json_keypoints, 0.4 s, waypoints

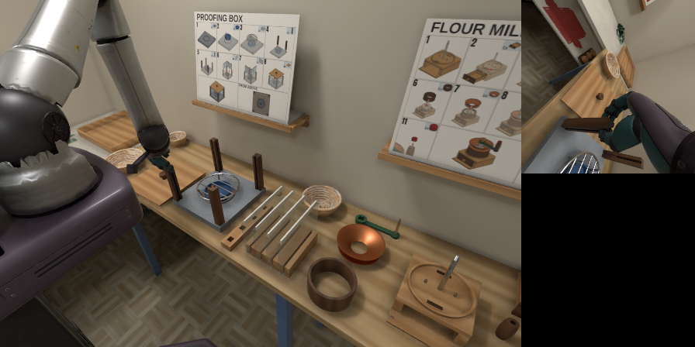R 408 260 169, 42 -1 -91, 2 100 0, 18, tips 16 30 124, 24 63 125, 7 63 125, -10 43 56, -22 41 51. Base. Camera -16 -493 702, 63 51 -59, 59 -80 -6
{"arm": {"points": [358.3, 261.1, 278.2, 408.0, 241.1, 169.2, 408.9, 278.7, 169.2], "thumb": [15.5, 30.2, 123.7], "index": [23.6, 62.8, 125.1], "middle": [6.7, 62.9, 125.0], "ring": [-10.3, 42.9, 56.1], "little": [-21.9, 41.4, 51.0]}, "base": [0.0, 0.0, 0.000]}

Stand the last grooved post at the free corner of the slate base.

{"arm": {"points": [358.2, 261.3, 277.6, 407.8, 238.5, 168.6, 408.9, 281.2, 168.5], "thumb": [15.6, 26.5, 123.8], "index": [23.2, 65.9, 125.0], "middle": [6.6, 66.0, 125.1], "ring": [-10.6, 42.4, 55.8], "little": [-21.5, 41.5, 50.9]}, "base": [0.0, -0.1, 0.000]}
